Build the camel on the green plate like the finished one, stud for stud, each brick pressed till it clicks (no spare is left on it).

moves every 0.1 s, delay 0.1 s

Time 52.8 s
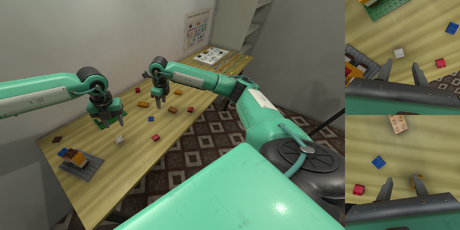C547 R488622382499600500543501590048e576583360 L440610336500600500597500525048e375542271

R530504504500508500500 L558519501501476500500
R515501501500504500500 L556519501501480500500
L553517501500483499500
L542513500500488499500
R499499499 L529509500501492500500
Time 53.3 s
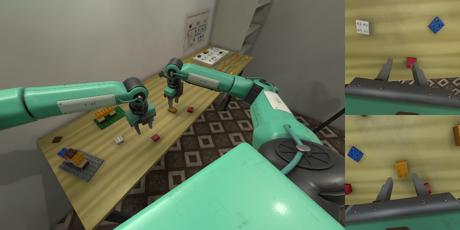C547 R502624384500600500557500582048e589582355 L470620338500600500580500560048e395547287

L515504500501496500500
hold
hold
L499499498
hold
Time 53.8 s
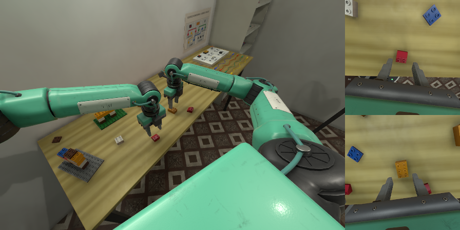C547 R501624384500600500556500583048e588582356 L478623338500600500575500566048e401549290

hold
L499499498
L498499498
L498499498
hold
hold
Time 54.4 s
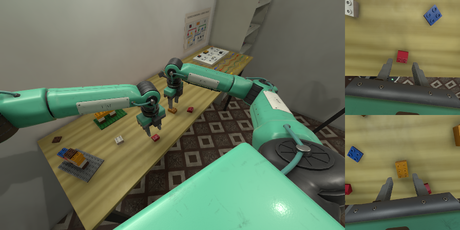C547 R501624384500600500556500583048e588582356 L478623338500600500575500566048e400549290

hold
L500507498
L500516498
L500522498
L500522499
L500518499
